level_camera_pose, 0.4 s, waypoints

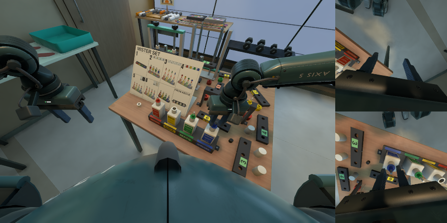R 189 372 256, -2 100 0, -100 -2 3, 28. L -300 313 231, 0 100 1, -100 0 0, 70. Base. Head 0 50. Camera 546, 0 77 64, 100 0 0
R547593314498600500400498503028 L425578308500600501400500500070 B500500500 E500500

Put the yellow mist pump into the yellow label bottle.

R559580311499600500400499501028
